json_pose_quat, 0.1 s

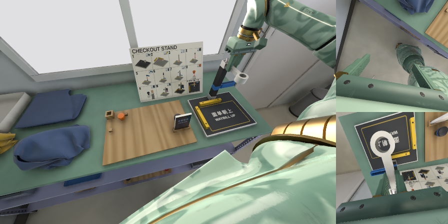R 409 -518 252, 0 0 -100, 26 96 0, 17. L 275 366 346, 0 0 -100, 0 -100 0, 110. Base. Head -30 52. Camera 153 -38 530, 53 -31 -79, -51 -86 0
{"right": {"position": [0.409, -0.518, 0.252], "rotation": [0.003, 0.133, 0.991, -0.001], "gripper": 0.017}, "left": {"position": [0.275, 0.366, 0.346], "rotation": [0.000, -1.000, -0.001, 0.000], "gripper": 0.110}, "base": [0.000, 0.000, 0.000], "head": [-0.530, 0.916]}

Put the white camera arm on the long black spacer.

{"right": {"rotation": [0.002, 0.133, 0.991, -0.001], "gripper": 0.042}, "left": {"position": [0.276, 0.366, 0.346]}}
